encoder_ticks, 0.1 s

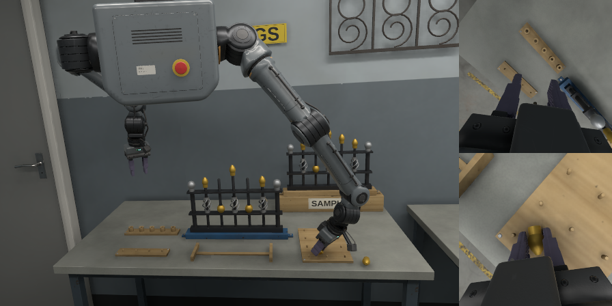R joints -29 32 13 35 -50 21 -30, 42 -501 790, 42 32 -85, 60 -80 0, 26. L joints 93 23 -135 122 -55 -29 -155, 344 162 1074, 19 7 -98, 37 -93 0, 44. Torso joints 696. Base. Camera -1088 -66 1468, 97 -11 -24, -12 -99 -6
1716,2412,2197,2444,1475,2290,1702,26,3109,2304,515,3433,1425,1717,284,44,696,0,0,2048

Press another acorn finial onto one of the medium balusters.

1686,2406,2226,2492,1471,2268,1713,0,3108,2304,515,3433,1425,1717,285,44,696,0,0,2048
